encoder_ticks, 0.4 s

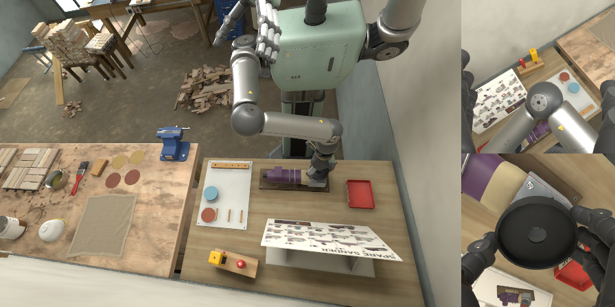R joints 98 -1 -114 107 -64 1 67, 380 51 119, 0 1 -100, -64 77 0, 75, tips 0 -48 145, 23 39 147, 0 45 146, -23 38 147. L joints 163 -1 -82 79 -78 25 -120, 388 -186 775, 69 -39 -61, -58 -80 -15, 126, tips 0 76 145, 23 -74 147, 0 -74 147, -23 -74 147. Torso joints 858. Base. Camera 824 -91 1087, -46 -24 -85, -12 97 -21
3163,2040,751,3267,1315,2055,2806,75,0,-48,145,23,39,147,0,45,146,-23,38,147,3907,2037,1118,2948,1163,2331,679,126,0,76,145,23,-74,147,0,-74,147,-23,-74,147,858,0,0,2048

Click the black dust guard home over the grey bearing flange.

3143,2038,735,3257,1325,2035,2797,61,0,-8,135,23,16,142,0,22,143,-23,15,142,3907,2037,1118,2948,1163,2331,679,126,0,76,145,23,-74,147,0,-74,147,-23,-74,147,858,0,0,2048
